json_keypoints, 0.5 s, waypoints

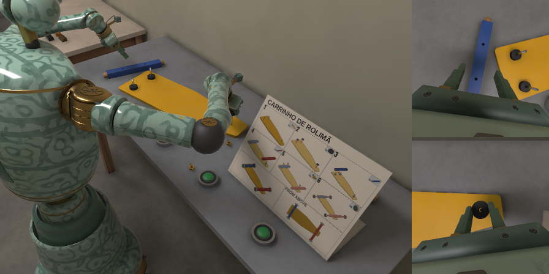R 584 -368 893, 55 5 -83, 9 -100 0, 34. L 613 282 911, 45 -23 -86, -45 -89 0, 63. Base. Camera -263 -899 1648, 59 46 -67, 62 -79 1
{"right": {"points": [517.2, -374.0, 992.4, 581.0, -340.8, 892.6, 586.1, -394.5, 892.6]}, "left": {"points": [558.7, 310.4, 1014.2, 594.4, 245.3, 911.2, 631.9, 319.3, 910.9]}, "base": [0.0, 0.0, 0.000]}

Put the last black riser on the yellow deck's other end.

{"right": {"points": [517.1, -374.3, 984.1, 581.4, -345.9, 884.3, 585.5, -389.8, 884.2]}, "left": {"points": [558.5, 310.4, 1014.2, 594.3, 245.3, 911.2, 631.8, 319.3, 910.9]}}
